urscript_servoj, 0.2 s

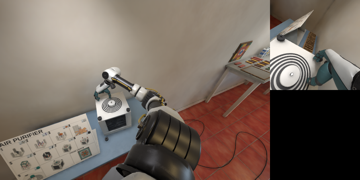R joints 17 51 87 74 -77 -41, 472 -461 228, 0 0 -100, 78 62 0, 67, tips 15 4 125, 24 88 126, 6 84 125, -10 40 66, -22 39 59. Torso joints 446. Base. Head -64 42. Camera 26 -82 795, 33 -66 -67, -90 -44 0
servoj([0.3020, 0.8911, 1.5148, 1.2934, -1.3422, -0.7132])
rq_move(78)
set_thumb([0.015, 0.004, 0.125])
set_index([0.024, 0.088, 0.126])
set_middle([0.006, 0.084, 0.125])
set_ring([-0.010, 0.040, 0.066])
set_little([-0.022, 0.039, 0.059])
set_torso([0.446])
set_base([0.000, 0.000, 0.0000])
set_head([-1.1154, 0.7336])

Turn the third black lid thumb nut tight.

servoj([0.3722, 0.8178, 1.4711, 1.2229, -1.3923, -0.7274])
rq_move(67)
set_middle([0.007, 0.091, 0.126])
set_little([-0.022, 0.040, 0.059])
set_base([0.000, 0.000, 0.0002])
set_head([-1.1129, 0.7330])
